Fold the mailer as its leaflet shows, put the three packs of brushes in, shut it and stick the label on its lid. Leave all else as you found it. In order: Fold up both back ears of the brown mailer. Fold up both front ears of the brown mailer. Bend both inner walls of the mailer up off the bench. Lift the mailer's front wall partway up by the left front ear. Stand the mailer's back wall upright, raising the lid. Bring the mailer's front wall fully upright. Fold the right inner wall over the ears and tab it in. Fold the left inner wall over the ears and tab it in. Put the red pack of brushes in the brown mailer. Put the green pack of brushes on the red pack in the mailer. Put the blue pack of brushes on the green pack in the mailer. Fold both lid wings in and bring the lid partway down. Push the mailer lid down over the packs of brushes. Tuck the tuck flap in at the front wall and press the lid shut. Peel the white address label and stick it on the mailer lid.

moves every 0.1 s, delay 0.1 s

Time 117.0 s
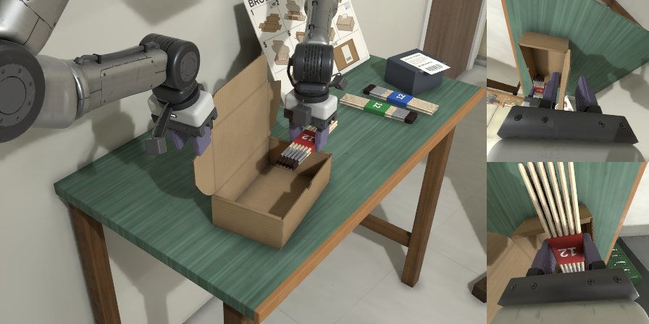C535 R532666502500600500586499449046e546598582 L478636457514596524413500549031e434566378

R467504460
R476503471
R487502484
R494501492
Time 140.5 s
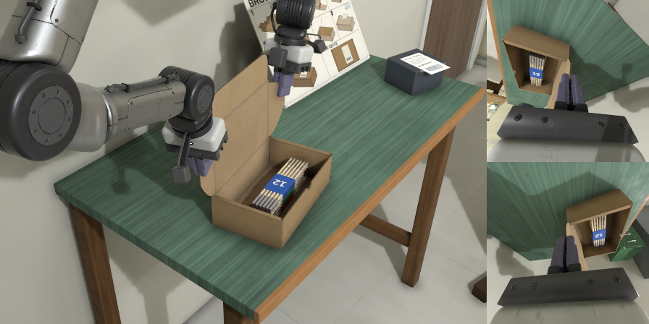C535 R520651529485596477579498439002e549576612 L482650460510596525406501533002e442574382

R510500486500537502500e530514474 L518501499501462502500
R509501485500540502500e529515469 L518501502501460501500
R506501483500541502500e528516465 L517501504502459501500
R504501483500540502500e525516463 L516502506502460502500
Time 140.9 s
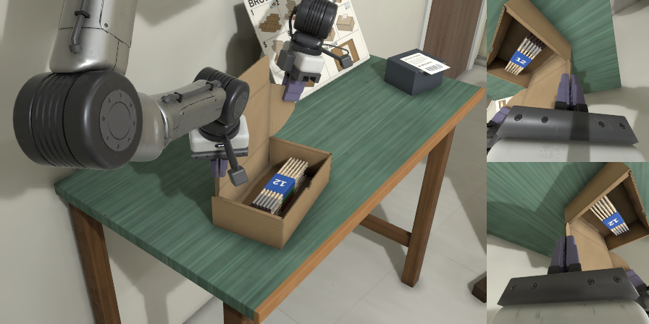C535 R524651524474596489540500408002e562582602 L488650460495596528401499484002e461576378

R502501483500538502500e521515463 L515502507502462502500
R500501485499536502500e517513464 L513502509502463501500
R498501486499533502500e513511467 L510502509502467501500
R497501488499529503500 L508502509503471501500
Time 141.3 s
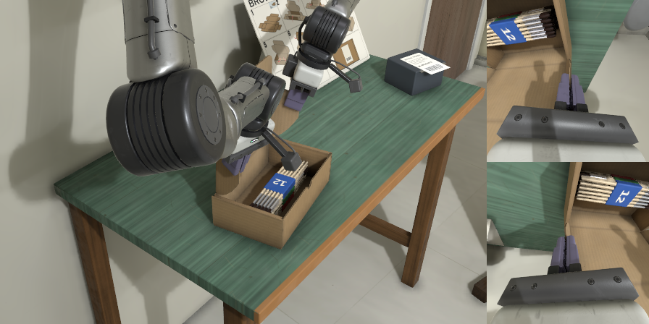C535 R525651517469595508477501403002e571588586 L495651462476595522430499428002e483578380

R499502490500522505500 L507503506504478503500
R502503493502514507500 L507504502505485505500
R506506494504507510500 L508506498506492509500e514498503
R509508495506503513500 L510509495507497513500e510498502
